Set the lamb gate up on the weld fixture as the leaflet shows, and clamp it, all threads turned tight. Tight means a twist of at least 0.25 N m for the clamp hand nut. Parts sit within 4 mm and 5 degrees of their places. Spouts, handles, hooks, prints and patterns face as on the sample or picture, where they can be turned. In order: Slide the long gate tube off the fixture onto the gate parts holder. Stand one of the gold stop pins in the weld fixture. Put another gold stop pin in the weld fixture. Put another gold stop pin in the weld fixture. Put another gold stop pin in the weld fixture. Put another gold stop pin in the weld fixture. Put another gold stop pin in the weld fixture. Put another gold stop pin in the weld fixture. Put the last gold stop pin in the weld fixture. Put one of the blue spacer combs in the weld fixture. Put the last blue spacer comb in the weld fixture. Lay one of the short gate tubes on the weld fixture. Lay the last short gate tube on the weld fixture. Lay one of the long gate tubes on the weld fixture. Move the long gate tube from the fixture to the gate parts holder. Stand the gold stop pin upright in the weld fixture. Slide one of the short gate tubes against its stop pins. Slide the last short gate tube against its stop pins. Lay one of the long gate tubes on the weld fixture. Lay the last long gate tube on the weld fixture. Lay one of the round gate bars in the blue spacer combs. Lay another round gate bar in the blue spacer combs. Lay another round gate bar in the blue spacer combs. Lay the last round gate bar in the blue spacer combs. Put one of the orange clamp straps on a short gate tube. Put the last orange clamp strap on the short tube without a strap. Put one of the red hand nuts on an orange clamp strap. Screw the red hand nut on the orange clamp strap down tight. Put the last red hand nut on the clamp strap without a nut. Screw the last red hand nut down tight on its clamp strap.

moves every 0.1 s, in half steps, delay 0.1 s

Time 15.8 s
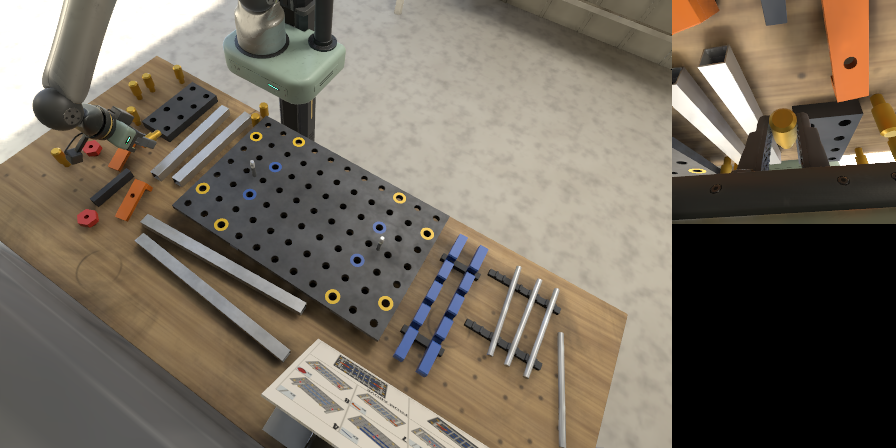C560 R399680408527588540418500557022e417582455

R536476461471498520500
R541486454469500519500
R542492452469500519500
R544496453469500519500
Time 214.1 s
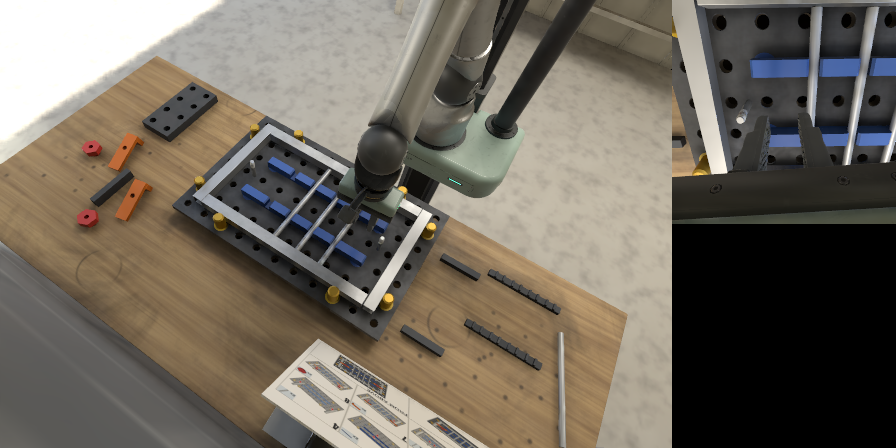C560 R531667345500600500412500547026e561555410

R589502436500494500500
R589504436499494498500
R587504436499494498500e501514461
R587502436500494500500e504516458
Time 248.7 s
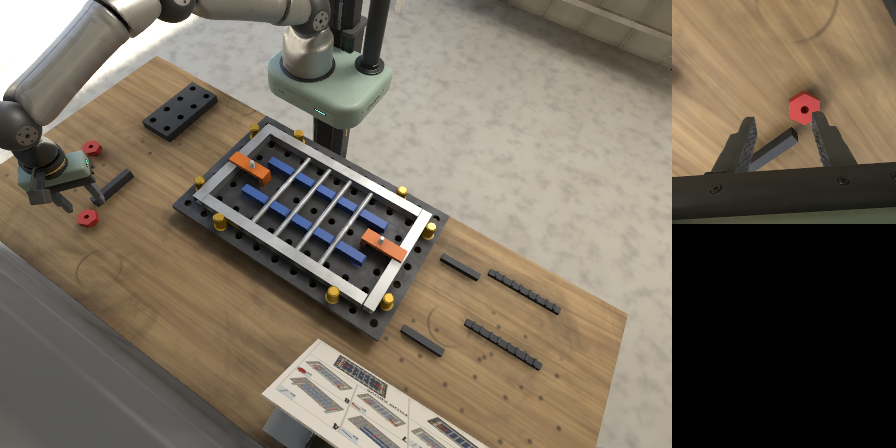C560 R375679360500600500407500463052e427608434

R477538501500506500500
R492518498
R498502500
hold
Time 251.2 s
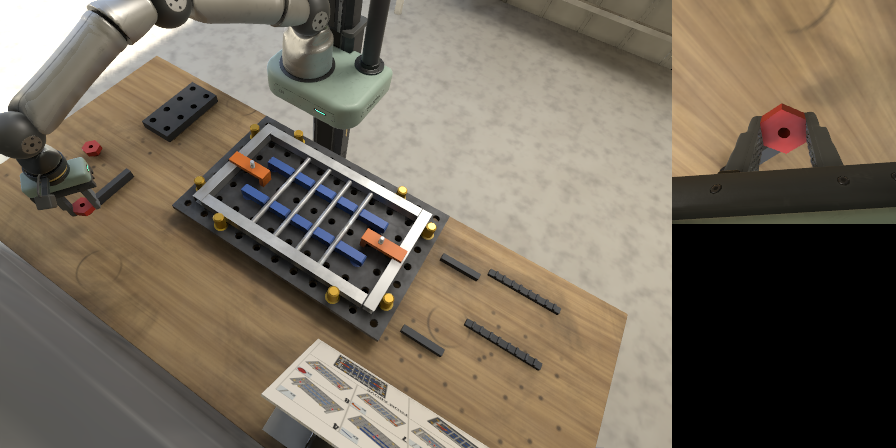C560 R378680362499600500413499451037e427601438

R580472529500466500500
R584480528500464498500
R586486528500464498500
R585486530500466498500
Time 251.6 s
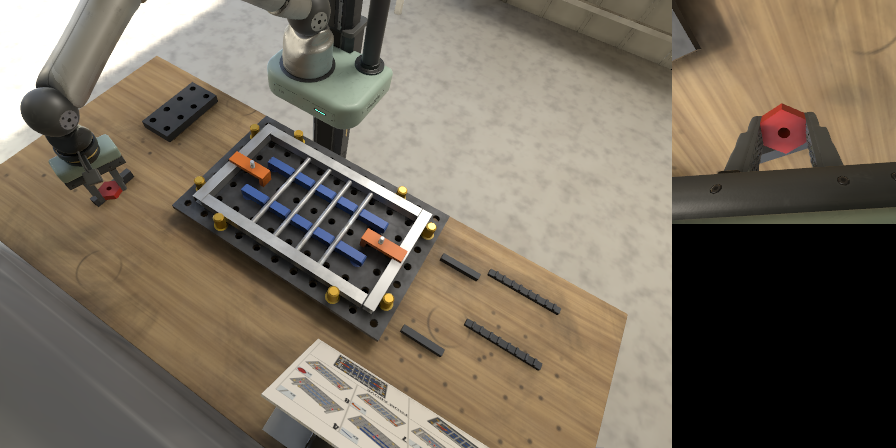C560 R396674368499600500430499429037e433585447

R585486530502466500500e524452536
R584486528502466500500e525458535
R584488528500464498500
R586486528500464498500
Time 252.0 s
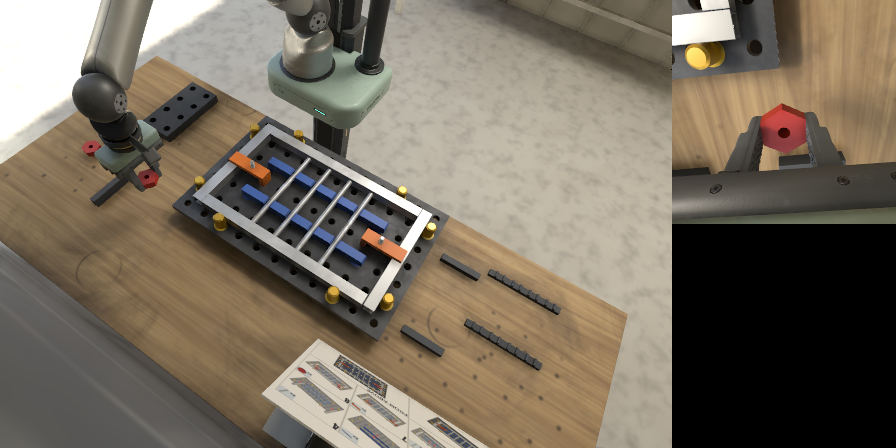C560 R415671374499600500451499413037e439574455

R585486530500466500500
R585486530500466500500
R583488530502466499500
R584488528502466499500
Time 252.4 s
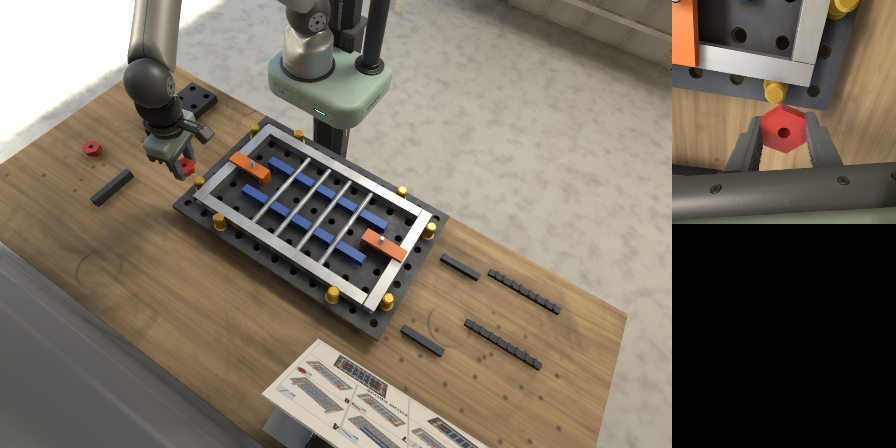C560 R434669381499600500476499403037e447566461

R586486528500464500500
R585486530500464500500
R584490528500466498500
R576498526500468498500
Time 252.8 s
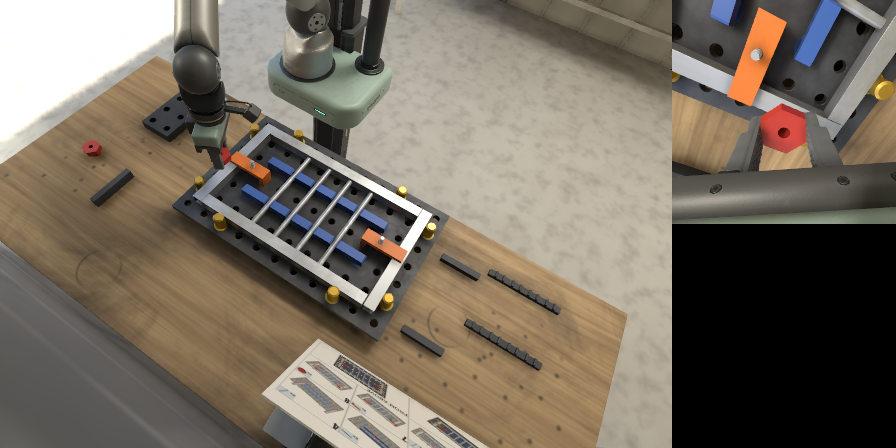C560 R453666387499600500503500400037e456560466

R555514519500474500500
R531528509502480500500
R514522503
hold
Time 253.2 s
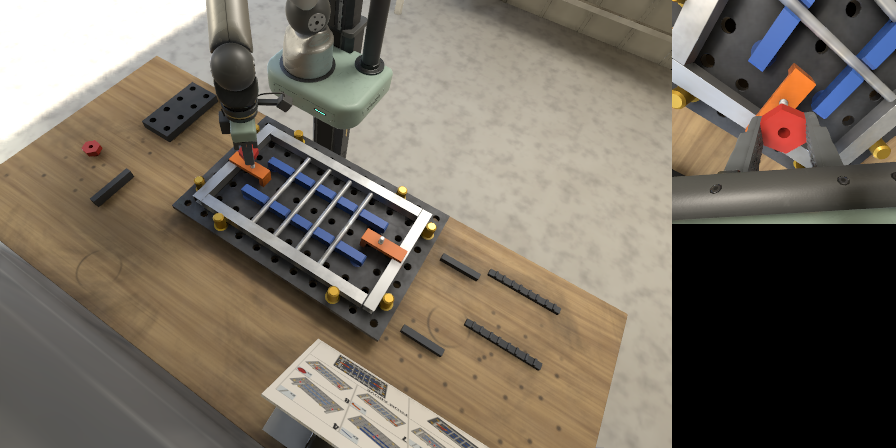C560 R464669391499600501521501402037e457560465

hold
hold
hold
hold
R498506500499500498500
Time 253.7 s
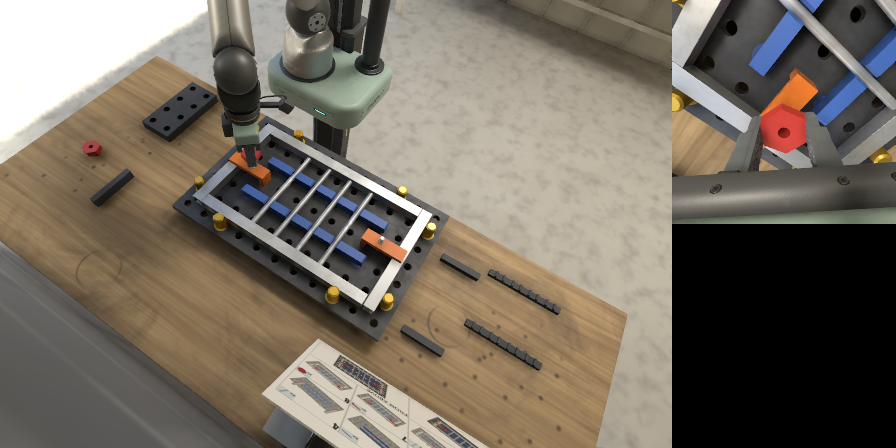C560 R464670391499600500521501402037e457560465

R498514500
R498518501500500498500
R500518500
R500520500
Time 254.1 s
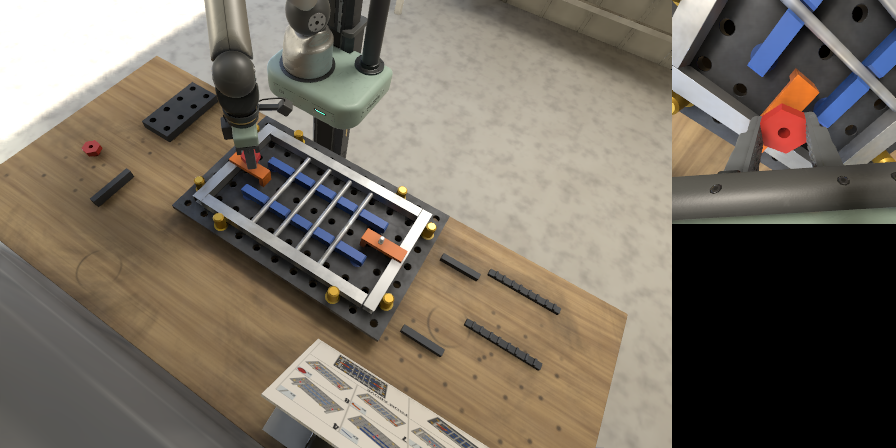C560 R464673391501600500521500402037e455561464

R500518500500506500500
R500510500500542500500
R498506501500582500500
R498506501500600500500
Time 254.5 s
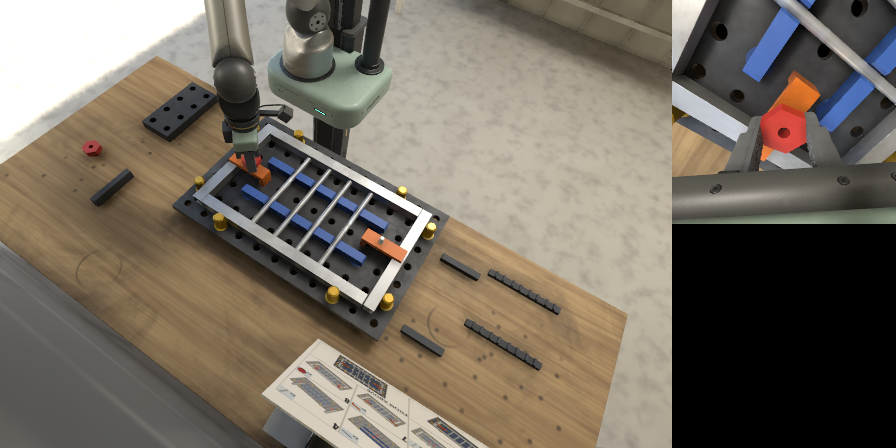C560 R464675391500600500499500400037e458561462

R498506500500602498500
R498506500500602498500
R498506500500604498500
R498506500500604498500
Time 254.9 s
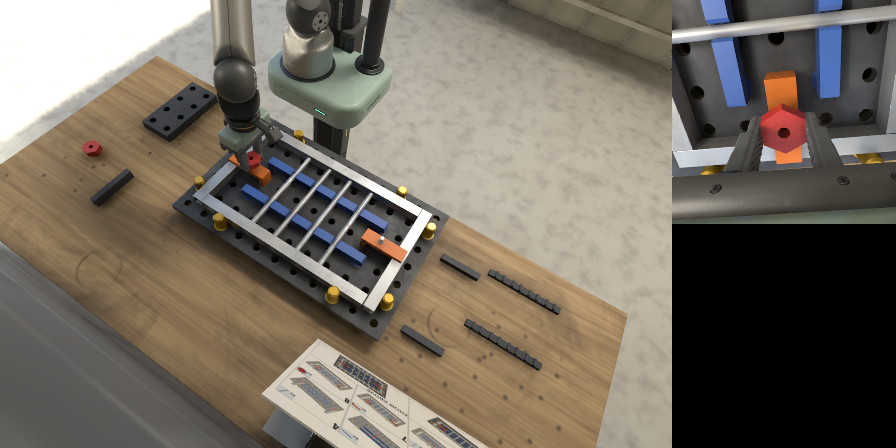C560 R464675391500600500430500429037e465559461

R498506500500602498500
R498506500500602498500
R498506500500604498500
R498506500500604498500e512500494
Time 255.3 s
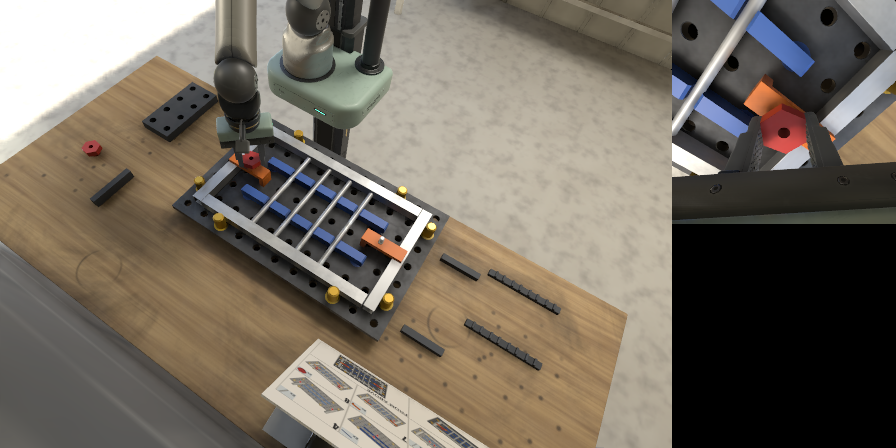C560 R464675391500600500400500498037e470557460

R498506500500602498500
R498506500500604498500
R498506500500604498500
R498504500500602498500
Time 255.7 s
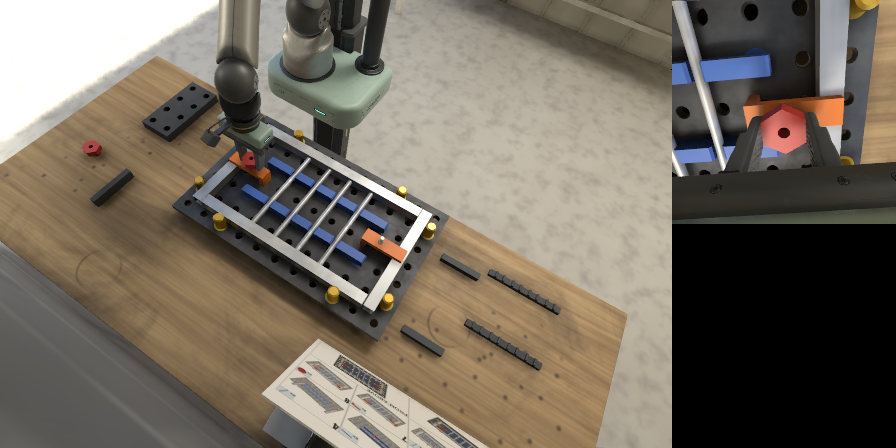C560 R464675391500600500428500569037e474557459

R498504500500604498500
R498504500500604498500
R498504500499602498500
R498504500499604498500
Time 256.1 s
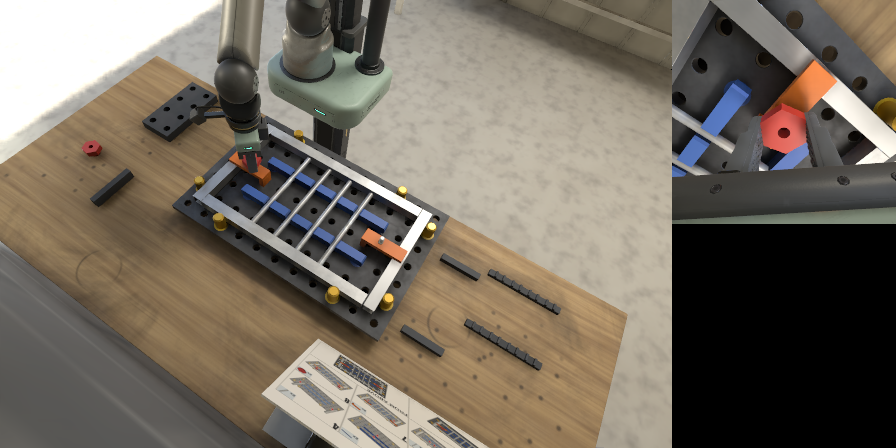C560 R464675391500600500497500600037e478557458

R498504500499604498500
R498504500499604498500
R498504501499602498500
R498504501499602498500
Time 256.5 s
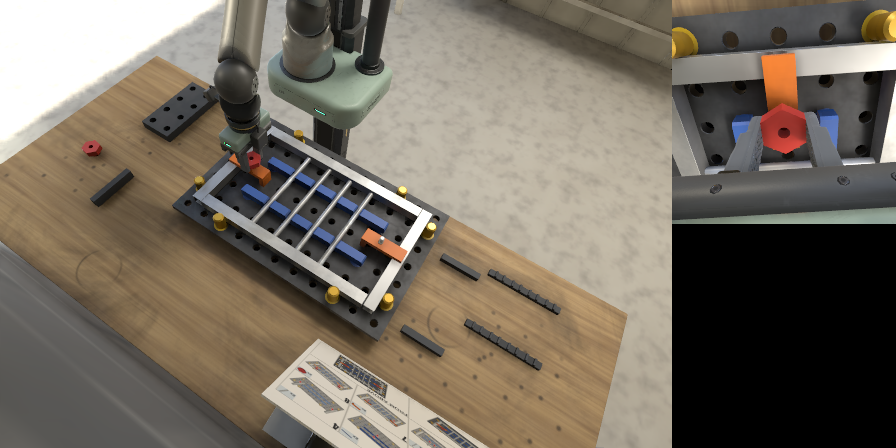C560 R464675391500600500568500573037e482557457

R498504501500604498500
R498504501500604498500
R498504501500596500500
R498504501500560500500
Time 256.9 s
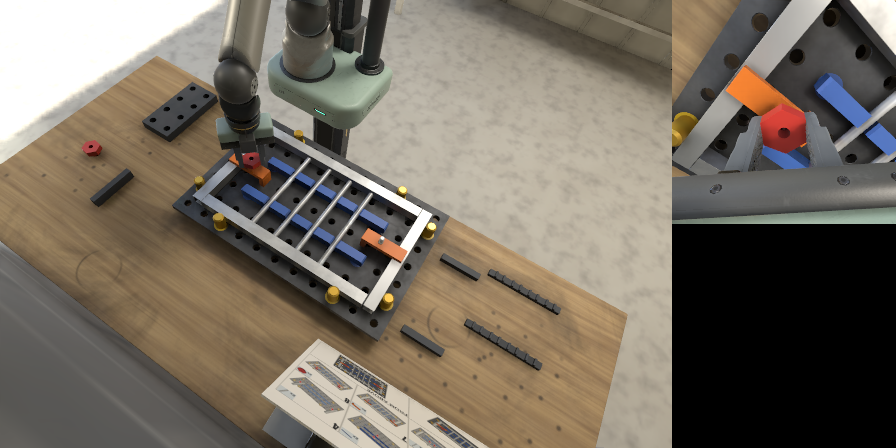C560 R464675391500600500600500505037e485557456

hold
hold
hold
R498504501498502500515
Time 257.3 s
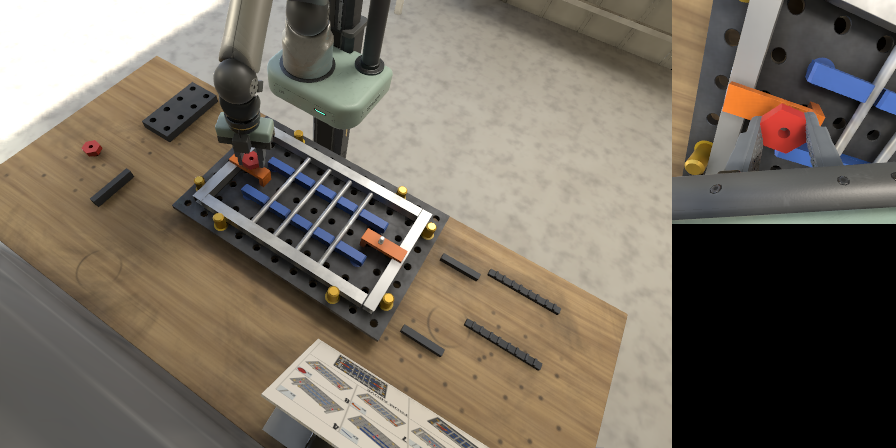C560 R464675391500600500599500488037e486557455

hold
hold
hold
R500500498500476500500
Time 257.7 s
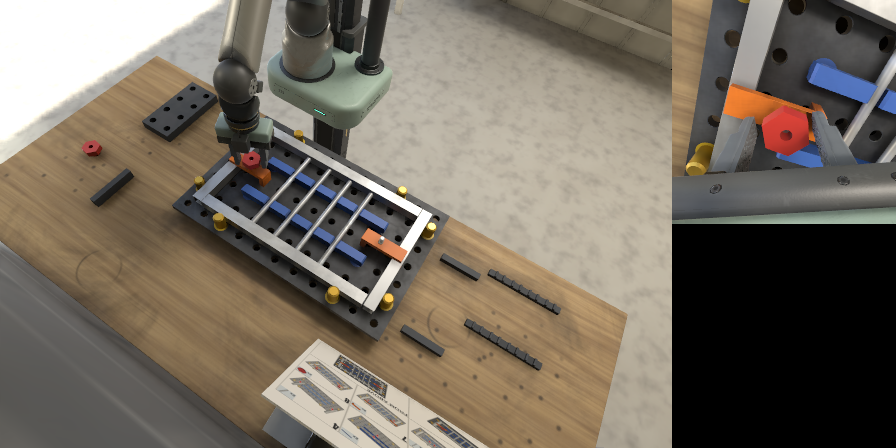C560 R463676391500600500599500487052e485557456

R500500498500432500500e481500502
R500500500500404500500
R500498502500398500500
R502498500500396500500
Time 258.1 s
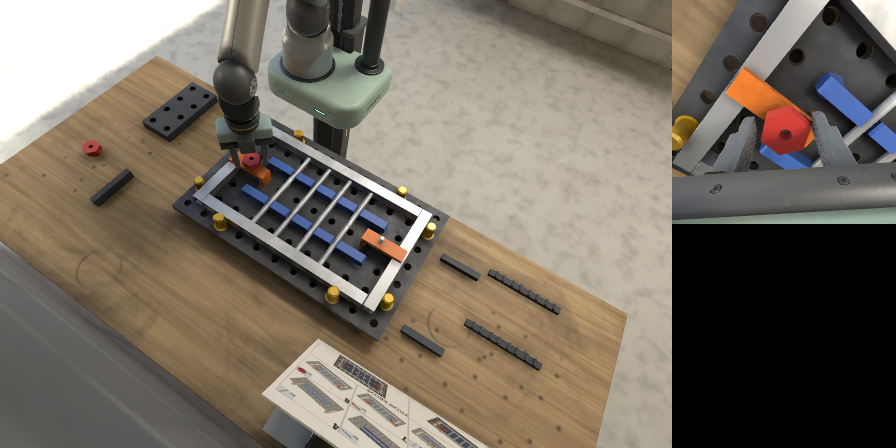C560 R463676391501600500592500540052e482557456

R500500500500394500500
R500500500500394500500
R500500500500394500500
R500500500498396500500
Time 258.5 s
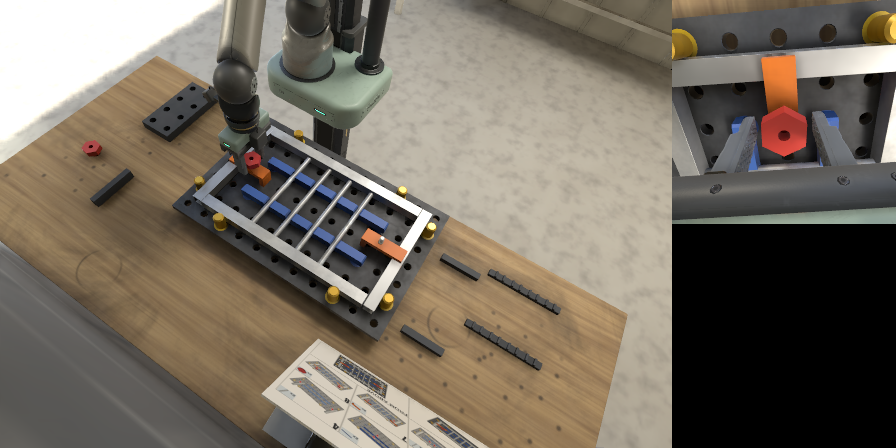C560 R464676391500600500534500594052e478557457

R500500500498396500500
R500500500500396500500
R500500500500396500500
R500500500500396500500
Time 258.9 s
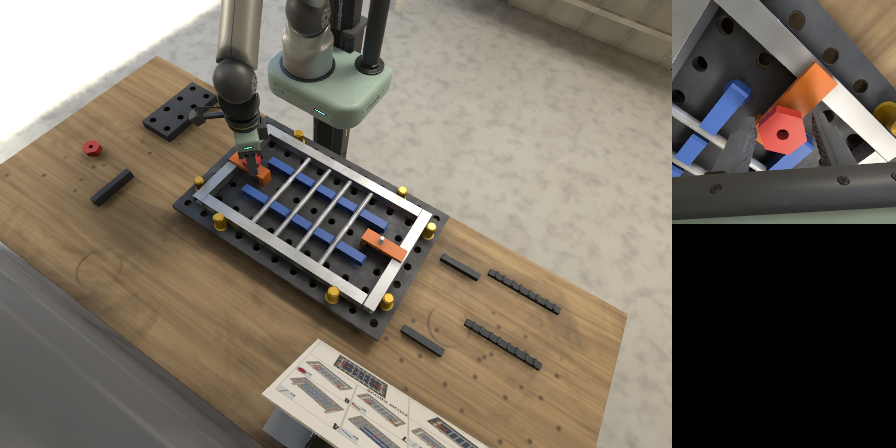C560 R464676391501600500457500590052e475557458

R500500500500396500500
R500500500500394500500e474504506
R500500500500394500500
R500500500498396500500
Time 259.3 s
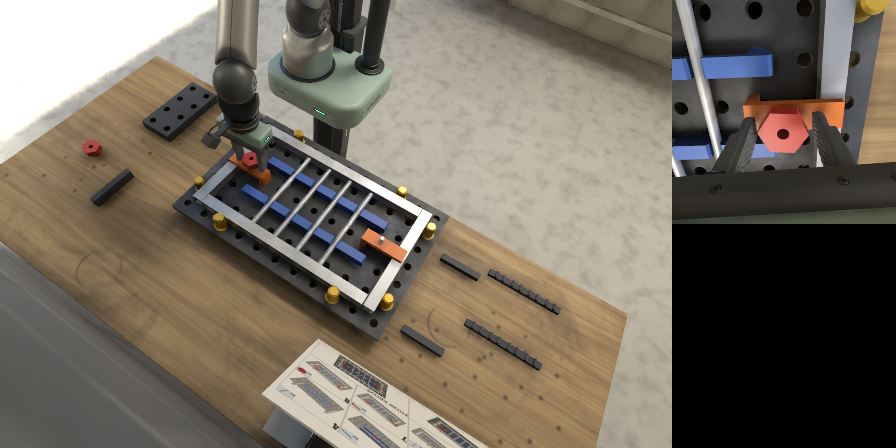C560 R464675391501600500405501531052e470558459

R502500499498396500500
R500500500500394502500
R500500500500396502500
R500500500500396500500
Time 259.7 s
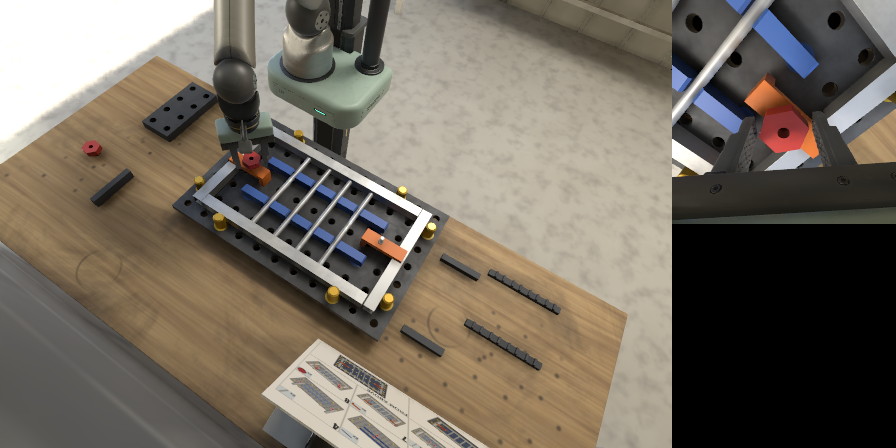C560 R464675391500600500412500453052e465559461

R500500502500396500500
R500500500500396500500e465508508
R500500500500394500500
R498500500498396500500
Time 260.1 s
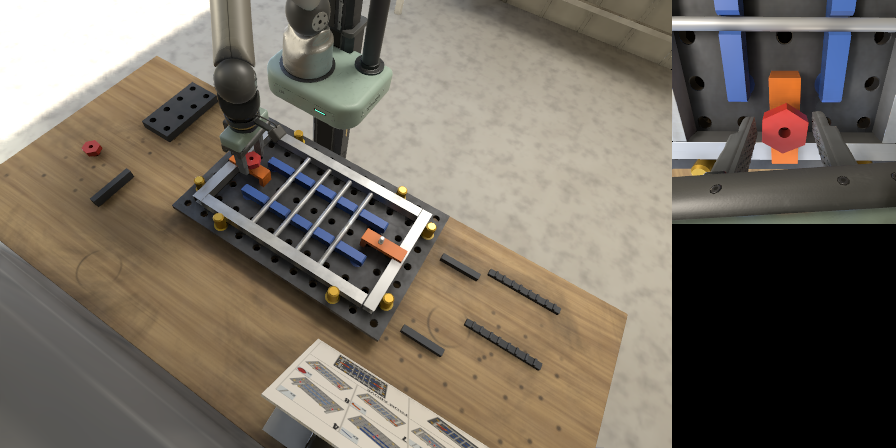C560 R464675391501600500473500404052e458561462

R500500500498396500500
R500500500500420500500
R500500500500462500500
hold
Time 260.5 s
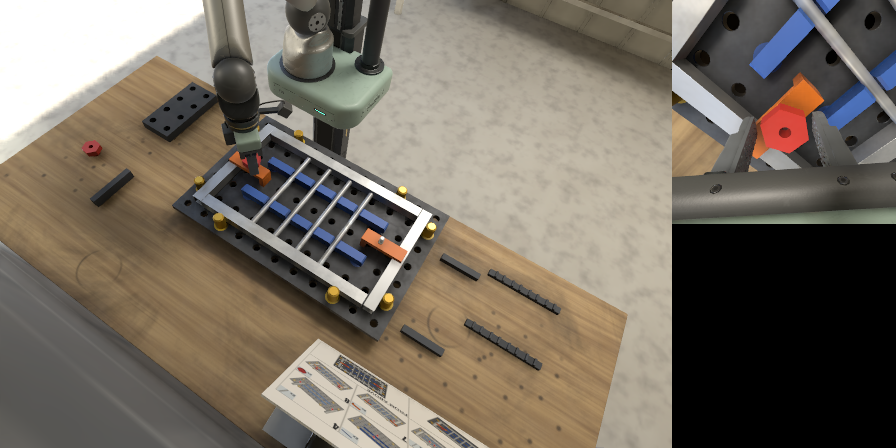C560 R464675391501600500538500407052e453563463

hold
R500500500500500500460
R500500500500500500460
R500500500500500500460
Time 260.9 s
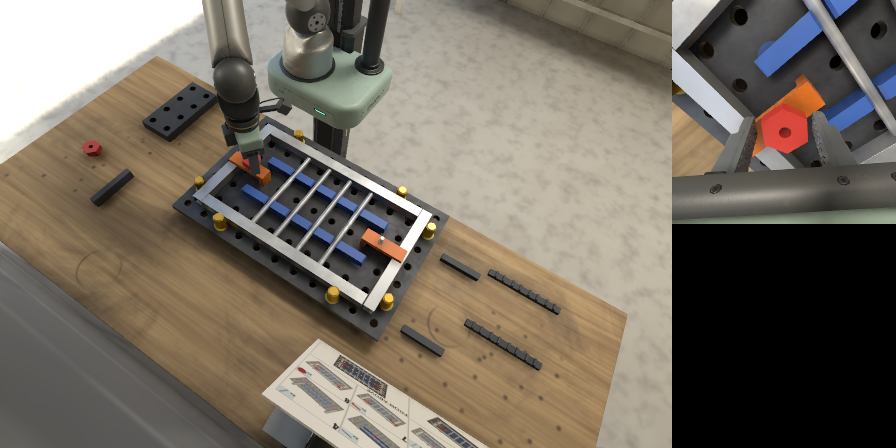C560 R464675391501600500539499408039e453562463

R500500502500500500490
R500500502502526500490
R500500502502568500490
R500500502500596500500
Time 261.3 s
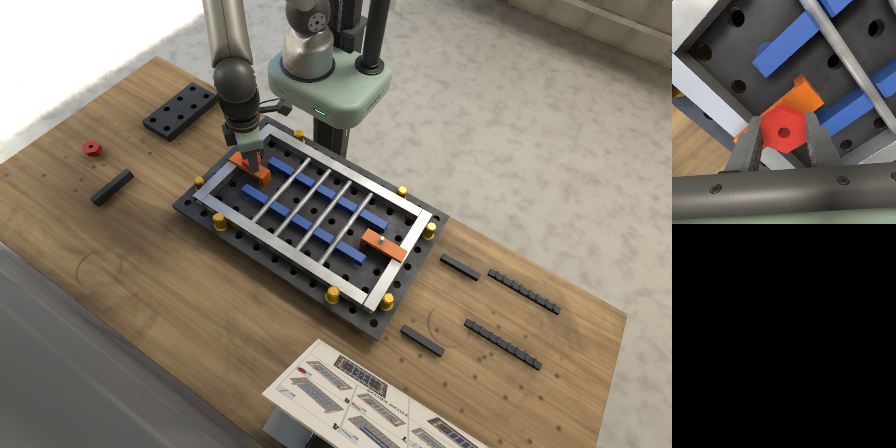C560 R464675391501600499525499403037e456561463

R500500502502604500500
R500500502502606499500
R500500502502606499500
R500500502502604499500
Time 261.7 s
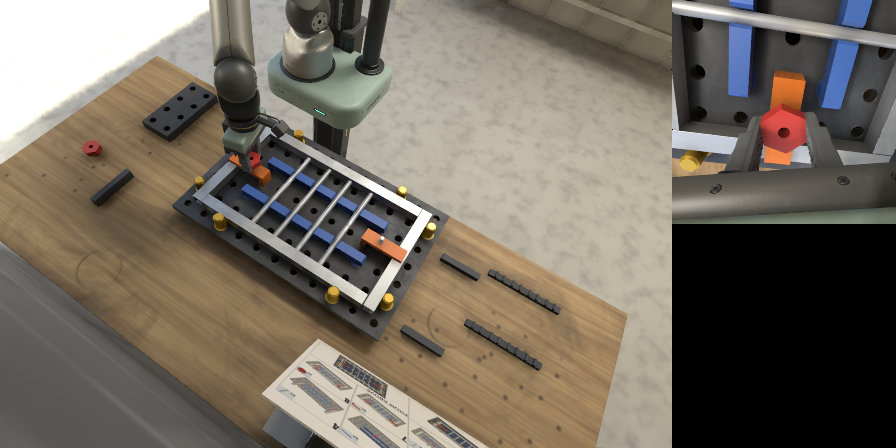C560 R464675391500600499448500414037e463559461

R500500500502604499500
R500500500500604498500
R500500500500606498500
R500500500500606498500
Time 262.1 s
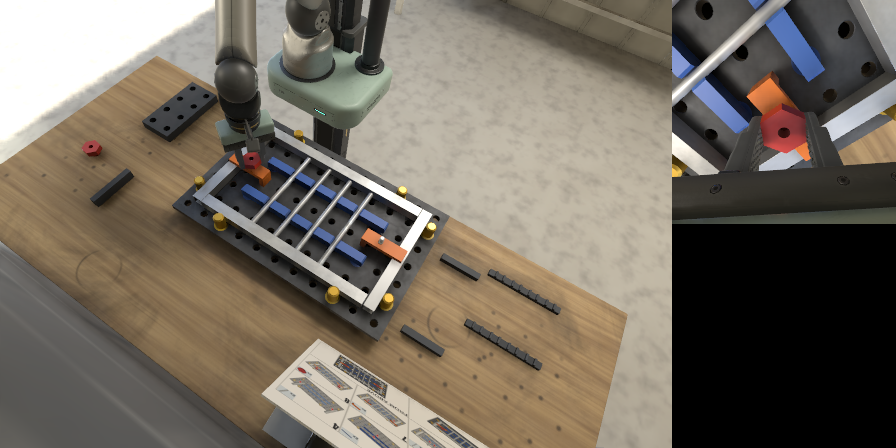C560 R464675391500600500403500477037e469558460

R500500500501606496500
R500500500501604496500e509498496
R500500500500604498500
R500500500500606498500
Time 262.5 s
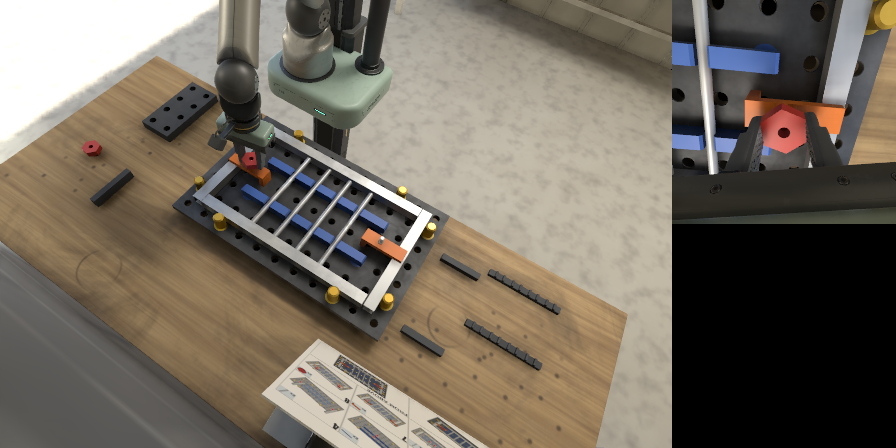C560 R464675391500600500416500555037e473557459

R500500500499606498500
R500500500499604498500
R500500500499604498500
R500500500499606498500
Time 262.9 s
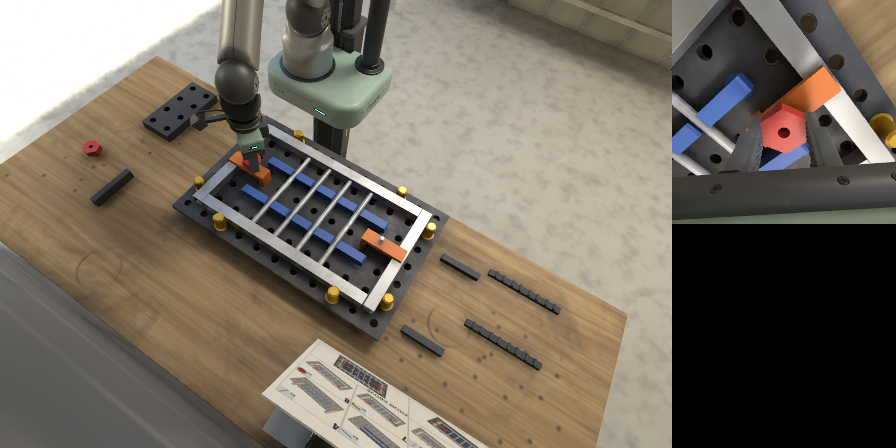C560 R464675391500600501481499598037e477557457

R500500500499606498500
R500500502499604498500
R500500502499604498500
R500500502499606498500
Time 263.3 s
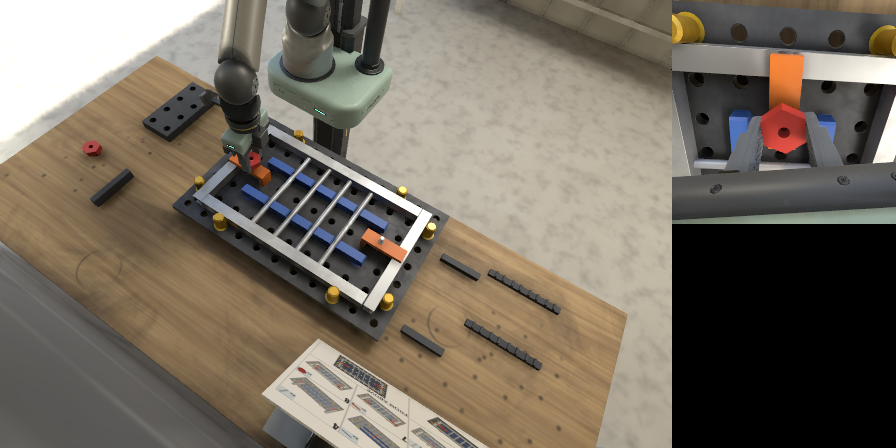C560 R464675391500600501558499582037e481557456

R500500502498606500500
R500500502498604500500
R500500502498604500500e508500500
R500500502500582500500
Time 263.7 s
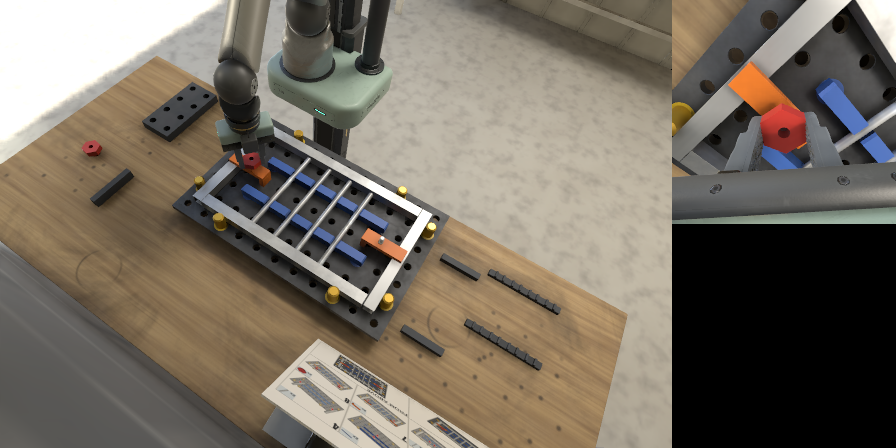C560 R464675391500600500599500515037e484557456

R500500502500540500500
hold
hold
R500500502500498500515
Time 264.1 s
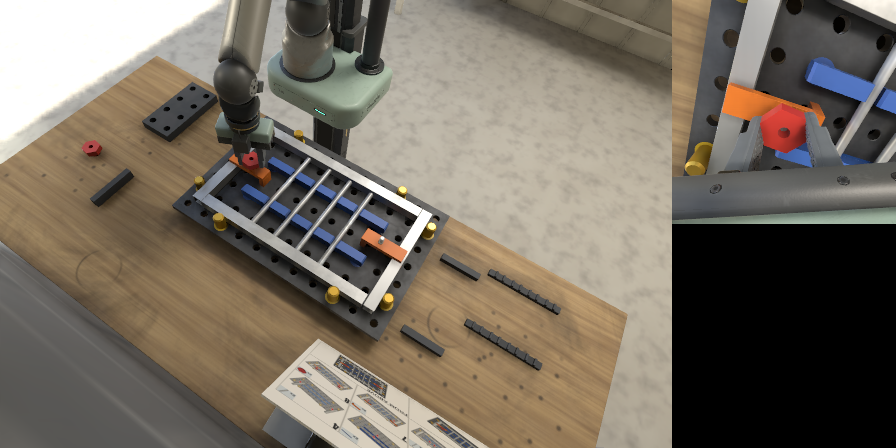C560 R464675391500600500599500487037e485557455

hold
hold
hold
R500500500498492500500
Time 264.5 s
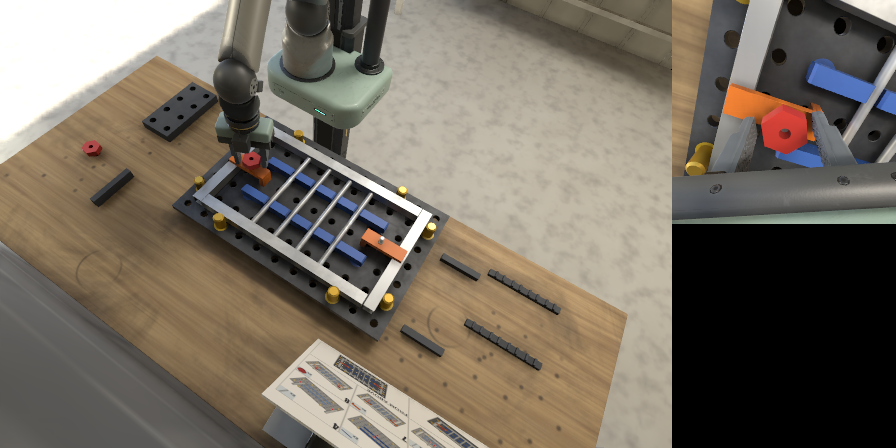C560 R464675391501600500599500487052e485557456

R500500500498456500500
R500500498500416500500
R500500498500398500500
R500500500500396500500
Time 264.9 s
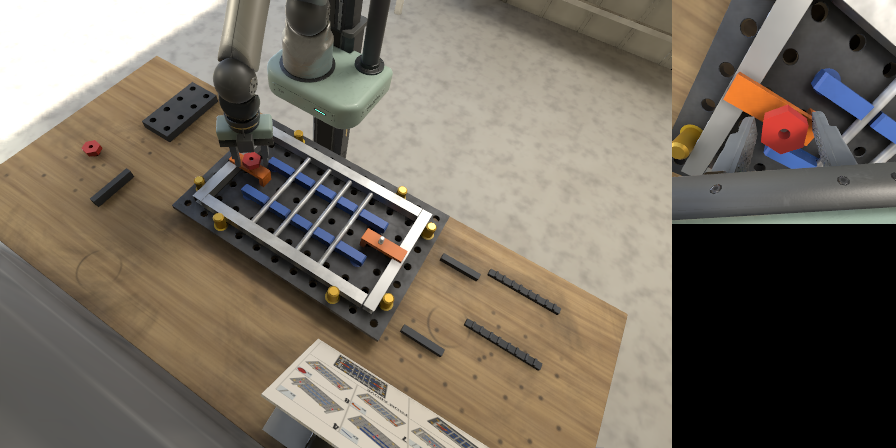C560 R464675391501600500595499530052e482557456

R500500502500394500500
R500500500498394500500
R500500500498396500500
R500500500500396502500
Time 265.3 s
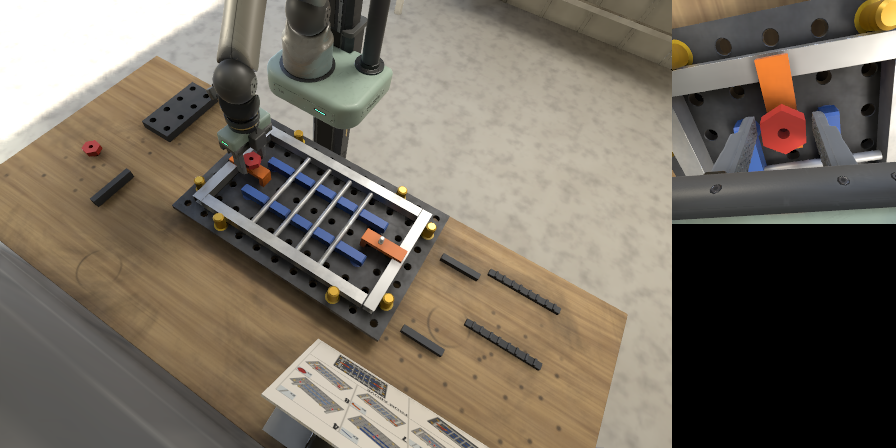C560 R464675391501600500544500590052e479557457

R500500500500394502500
R500500500500394500500
R500500500500396500500
R500500498500396500500
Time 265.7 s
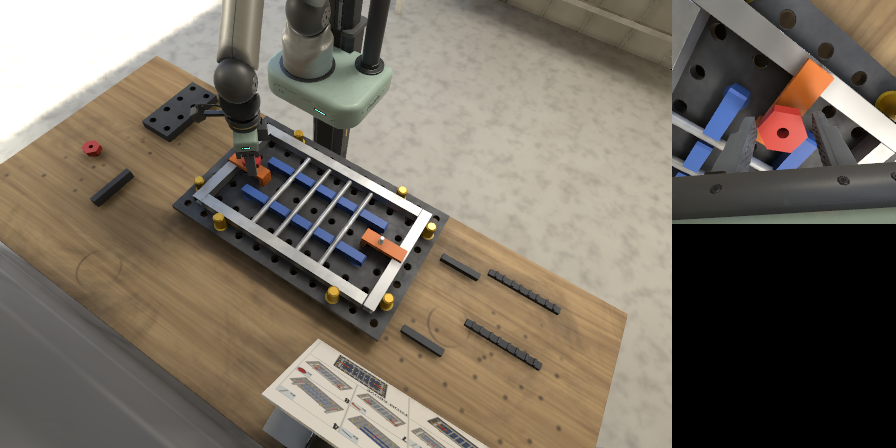C560 R464675391500600500466500594052e476557458

R500500500500394500500e476504507
R500500500500394500500
R500500502500396500500
R500500500500396500500
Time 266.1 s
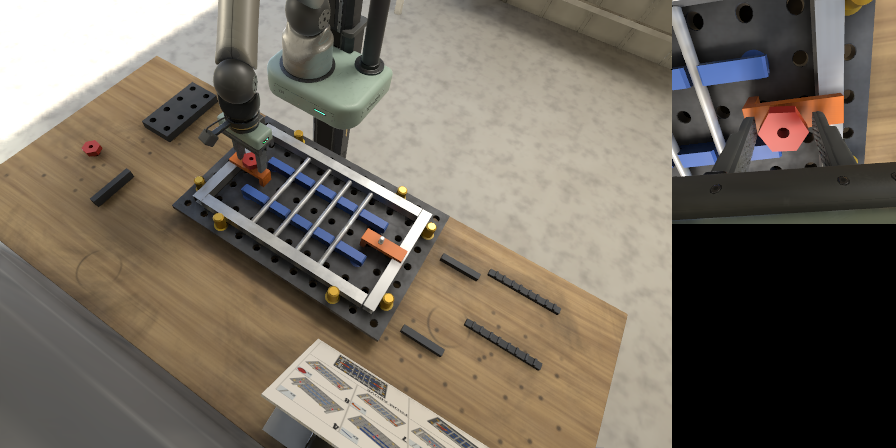C560 R464675391500600500408500540052e471558459

R500500500500396500500
R500500500498396500500
R500500500498394500500
R500500500500394500500
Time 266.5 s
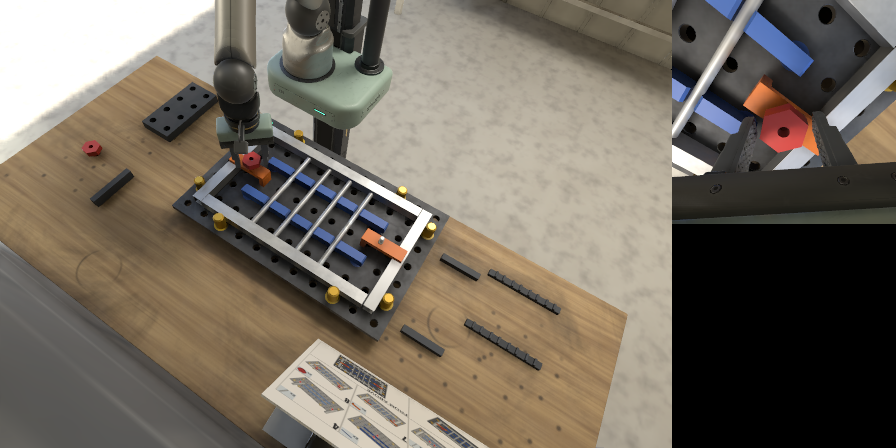C560 R464675391501600500408501462052e466558461

R500502500500396500500e466508504
R500500500500396500500
R500500500500396500500
R500500500498396501500
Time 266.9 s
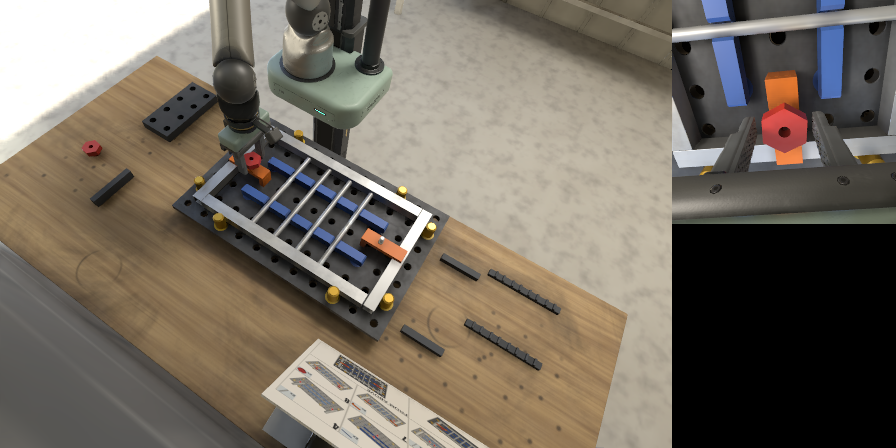C560 R464675391501600500463501407052e459560462

R500500500498396500500
R500500500500404500500
R500500500500440500500
R500500500500480500500
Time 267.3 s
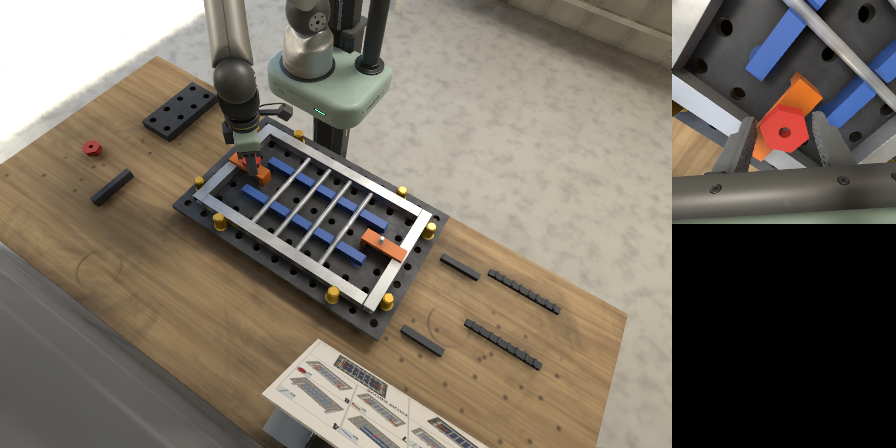C560 R464675391501600500535500406052e453562463

hold
R500502500500500500460
R500500500500500500460
R500500500500500500462
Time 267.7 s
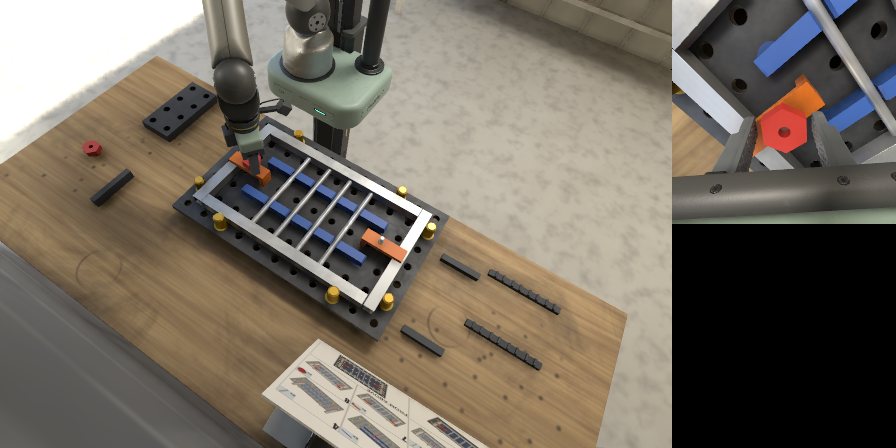C560 R464675391501600500539500408037e453563463

hold
R500500502500508500500
R500500502500546500500
R500500502500584500500
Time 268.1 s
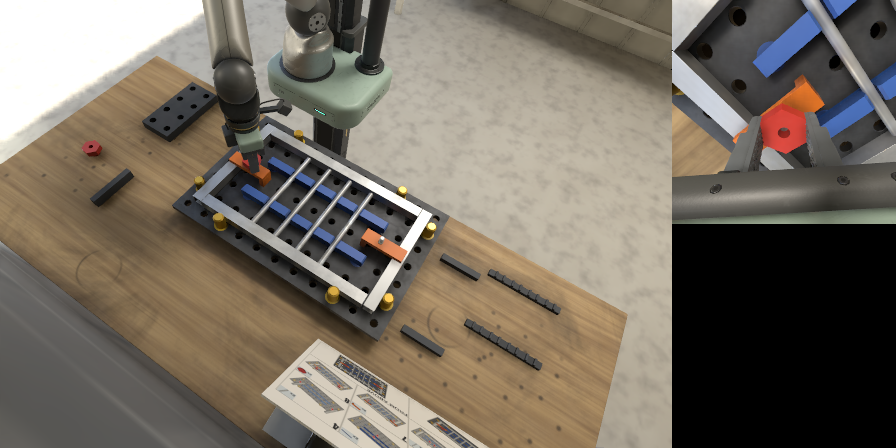C560 R464675391501600500532500405037e455562463

R500500502500602500500
R500500502500606500500
R500500502500606500500
R500500500500608498500
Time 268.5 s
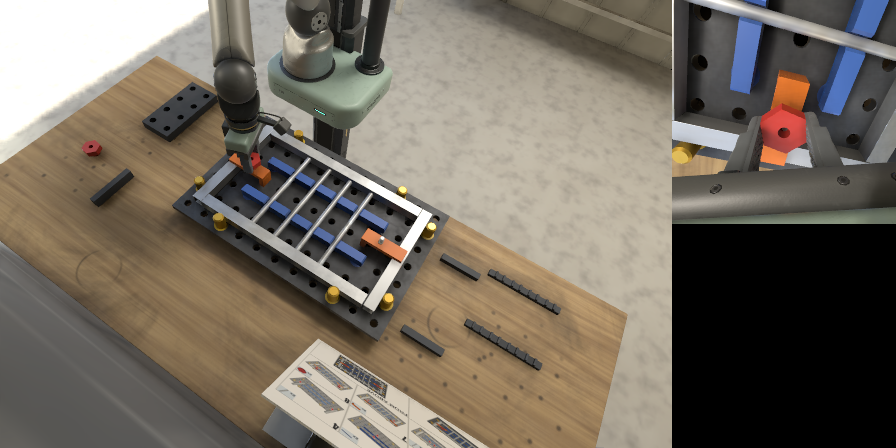C560 R464675391500600500458500409037e463559461

R500500500500608498500e520496494
R500500500500606498500
R500500500500606498500
R500500500500606498500
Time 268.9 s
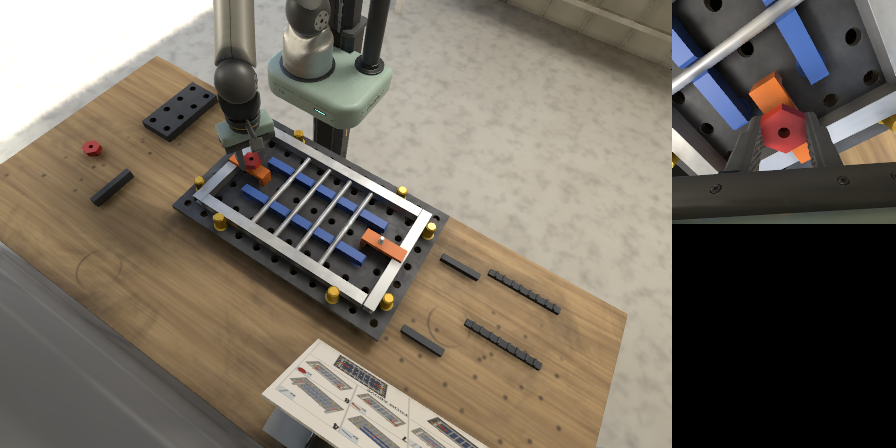C560 R464676391500600500405500468037e468558460

R500500500500604498500
R500500500500604498500
R500500500500604498500
R500500500500604498500
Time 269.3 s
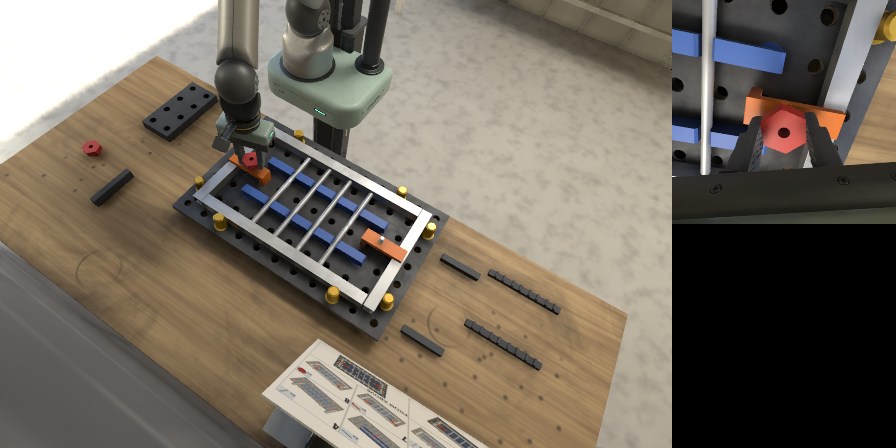C560 R464676391500600500411500546037e473557459

R500500500500606498500
R500500500500606498500
R500500500500606498500
R500500500499604498500
